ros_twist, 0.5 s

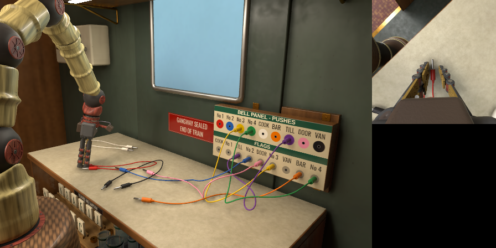R 274 488 26, -20 8 -98, 35 94 1, 28. Base. Camera 156 -710 486, 43 87 -25, 90 -44 1

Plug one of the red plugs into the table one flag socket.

twist: {linear: {x: 0.022, y: -0.008, z: -0.008}, angular: {x: 0.00, y: -0.02, z: 0.00}}
gripper: {position: 0.028}
cmd_vel: {linear: {x: 0.000, y: 0.000}, angular: {z: 0.000}}
